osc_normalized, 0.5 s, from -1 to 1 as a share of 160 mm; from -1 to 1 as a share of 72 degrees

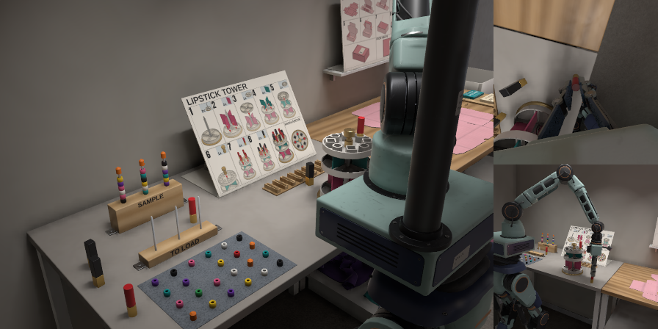R 255 -437 812, 0 1 -100, -87 -50 -1, 17. Base. Camera -368 711 1408, 69 -58 -43, -65 -76 -3

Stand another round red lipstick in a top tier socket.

[0.017, 0.102, 0.542, 0.003, 0.002, 0.040, 1.00, 0.000, 0.000, 0.000]
